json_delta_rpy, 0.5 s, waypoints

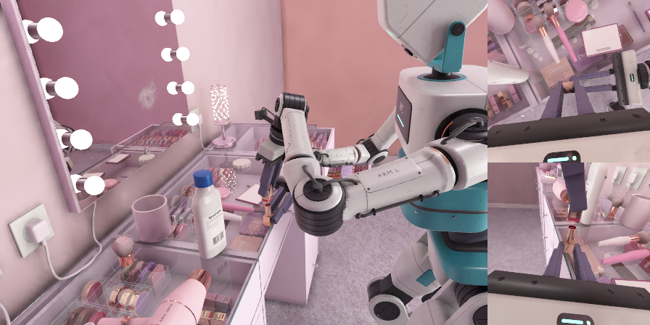R 482 48 841, 38 86 -36, 91 -40 0, 23. L 488 61 939, 31 -14 -94, -41 -91 0, 23. Camera 298 912 1401, 26 -88 -40, -97 -24 -9

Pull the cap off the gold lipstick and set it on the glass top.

{"right": {"position": {"x": 0.3, "y": -0.6, "z": 0.0}, "rotation": {"roll": -0.2, "pitch": 0.1, "yaw": -0.1}, "grip": 0.00}, "left": {"position": {"x": 5.9, "y": 12.8, "z": 2.8}, "rotation": {"roll": 0.0, "pitch": 0.0, "yaw": -0.8}, "grip": 0.14}}
